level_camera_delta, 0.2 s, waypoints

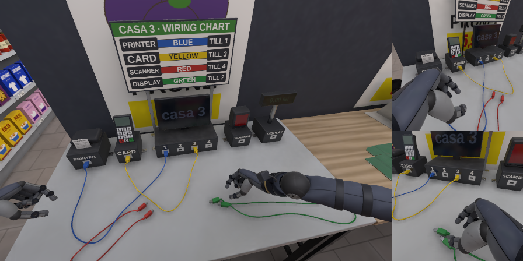R 124 565 336, -60 79 -15, -20 4 98, 16, tips 15 25 125, 15 68 125, 6 43 74, -10 40 66, -22 39 59. L -406 453 227, 64 76 11, 4 11 -99, 13, tips 14 -27 124, 15 -67 125, 7 -44 74, -10 -40 66, -21 -39 59. Base. Head -12 40. Camera 631, 0 64 77, 100 0 0

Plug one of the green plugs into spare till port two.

R481506497500496503500t500500500i500500500m500500500r500500500l501500500 L500500500500500500501t500500500i500500500m499500500r500500500l500500500
